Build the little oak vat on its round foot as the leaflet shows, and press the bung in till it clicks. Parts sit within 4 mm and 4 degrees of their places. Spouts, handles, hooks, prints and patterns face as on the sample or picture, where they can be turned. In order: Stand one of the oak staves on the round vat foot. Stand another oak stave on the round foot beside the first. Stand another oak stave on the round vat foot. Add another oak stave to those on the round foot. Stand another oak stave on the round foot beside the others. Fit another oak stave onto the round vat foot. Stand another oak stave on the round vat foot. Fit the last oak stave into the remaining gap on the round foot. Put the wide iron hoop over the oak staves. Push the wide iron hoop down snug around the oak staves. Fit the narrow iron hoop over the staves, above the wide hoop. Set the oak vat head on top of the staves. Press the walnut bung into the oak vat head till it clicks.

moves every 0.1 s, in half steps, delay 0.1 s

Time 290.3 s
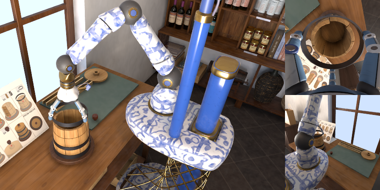C538 R443708472500600500503500400143t500415644i573542644m427542644e501601509

Rt501542506i444467503m551468504
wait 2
R504506501500500506500
R506514502498500512500
R508514503497500514500
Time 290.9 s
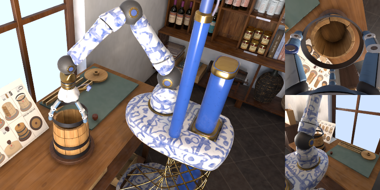C538 R443709472497600500503500400143t500415644i573542644m427542644e501601509

R506512500498500512500
R504512499
R502512501
R499510502
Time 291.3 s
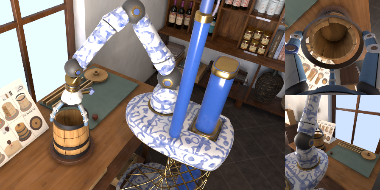C538 R444712472490600498503499400143t500415644i573542644m427542644e504599509

R500508500
R496504499t501542506i444466503
R494500498
R494500498501500498500
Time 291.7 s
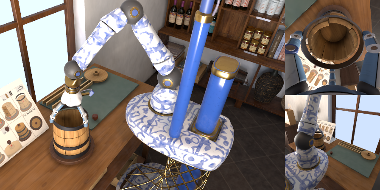C538 R443714472490600498503498400143t500415644i573542644m427542644e502600509

R496502499502500494500
R498506499503500491500
R498506499504500489500
R500506500503500491500
